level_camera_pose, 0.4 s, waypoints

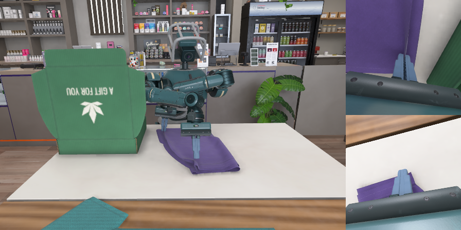R 79 393 746, 0 87 -49, -100 0 1, 0. L -58 440 1150, -14 99 0, -99 -14 1, 3. Base. Camera 472, -1 30 95, 100 2 0
R520598436500587451400500501000 L486610537486599500401486501003 B500500500

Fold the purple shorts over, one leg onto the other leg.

L479611538480598500402480501005
